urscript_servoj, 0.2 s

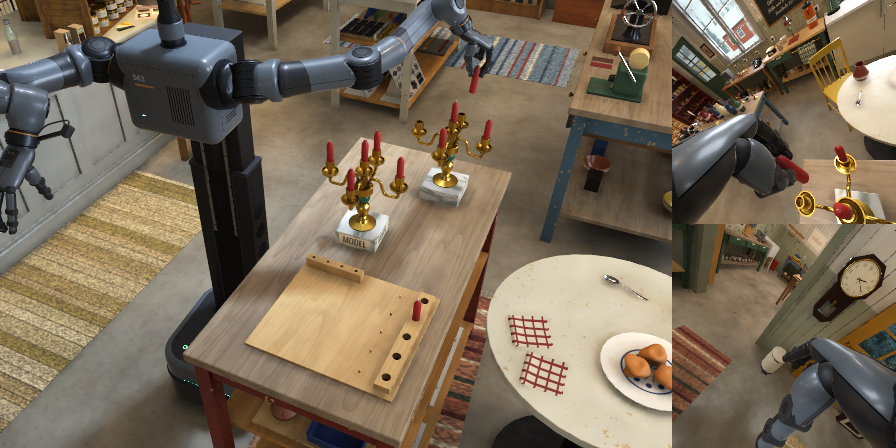R joints 79 45 -47 90 -123 91 -127, 606 -26 423, 0 0 -100, 100 0 0, 96, tips 17 -13 122, 29 106 123, 6 107 125, -18 107 121. L joints -60 86 -130 61 117 77 129, -407 723 422, 5 0 -100, 49 -87 3, 11, tips 17 -33 123, 25 -61 125, 6 -60 125, -13 -42 57. Torso joints 796. Base. Camera 1306 944 1205, -72 -28 -63, -36 93 0
servoj([1.3787, 0.7814, -0.8276, 1.5651, -2.1447, 1.5918, -2.2179]) # right
rq_move(0) # right
set_thumb([0.017, -0.013, 0.122]) # right
set_index([0.029, 0.106, 0.123]) # right
set_middle([0.006, 0.107, 0.125]) # right
set_ring([-0.018, 0.107, 0.121]) # right
servoj([-1.0390, 1.5014, -2.2680, 1.0718, 2.0347, 1.3394, 2.2522]) # left
rq_move(225) # left
set_thumb([0.017, -0.033, 0.123]) # left
set_index([0.025, -0.061, 0.125]) # left
set_middle([0.006, -0.060, 0.125]) # left
set_ring([-0.013, -0.042, 0.057]) # left
set_torso([0.796])
set_base([0.000, 0.000, 0.0000])

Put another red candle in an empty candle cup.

servoj([1.3800, 0.7790, -0.8289, 1.5629, -2.1462, 1.5920, -2.2177]) # right
servoj([-1.0660, 1.4086, -2.2289, 1.0254, 2.0452, 1.2715, 2.2992]) # left
rq_move(255) # left
set_thumb([0.019, -0.045, 0.120]) # left
set_index([0.024, -0.054, 0.122]) # left
set_middle([0.006, -0.054, 0.122]) # left
set_base([0.000, 0.000, -0.0002])
